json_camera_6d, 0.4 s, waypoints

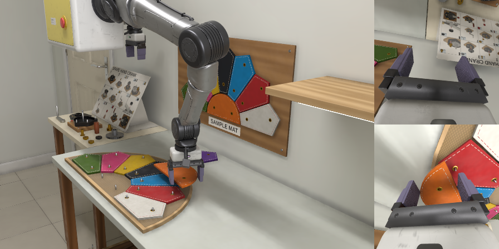R -4 175 1292, 1 95 31, -98 7 -19, 85. L -240 -323 1846, 0 95 31, -59 -25 77, 94. Base. Camera 639, 0 -95 -31
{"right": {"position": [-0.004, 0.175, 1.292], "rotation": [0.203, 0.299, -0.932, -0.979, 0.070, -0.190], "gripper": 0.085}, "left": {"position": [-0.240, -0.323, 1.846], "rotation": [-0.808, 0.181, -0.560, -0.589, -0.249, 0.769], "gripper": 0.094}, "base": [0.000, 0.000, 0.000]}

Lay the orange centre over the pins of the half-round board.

{"right": {"position": [-0.164, 0.174, 1.310], "rotation": [0.269, 0.302, -0.914, -0.963, 0.089, -0.254], "gripper": 0.073}, "left": {"position": [-0.240, -0.323, 1.846], "rotation": [-0.808, 0.182, -0.560, -0.589, -0.249, 0.769], "gripper": 0.094}, "base": [0.000, 0.000, 0.000]}
